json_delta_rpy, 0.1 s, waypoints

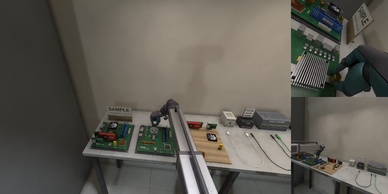R 853 115 45, 0 1 -100, 38 92 1, 0, tips 7 37 123, 25 57 122, 6 36 81, -8 30 74, -17 31 64. Base. Camera 44 173 782, 85 1 -52, 2 -100 0

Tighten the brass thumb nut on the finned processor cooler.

{"arm": {"position": {"x": 0.3, "y": -1.1, "z": -0.2}, "thumb": {"thumb_x": 15.2, "thumb_y": 18.6, "thumb_z": -9.1}, "index": {"index_x": -5.0, "index_y": -14.8, "index_z": -5.9}, "middle": {"middle_x": -0.2, "middle_y": -1.1, "middle_z": -1.0}, "ring": {"ring_x": 0.0, "ring_y": 0.2, "ring_z": -0.9}, "little": {"little_x": 0.1, "little_y": 0.1, "little_z": -0.8}}, "base": {"forward": 0.1, "left": 0.1, "turn_left": 0.0}}
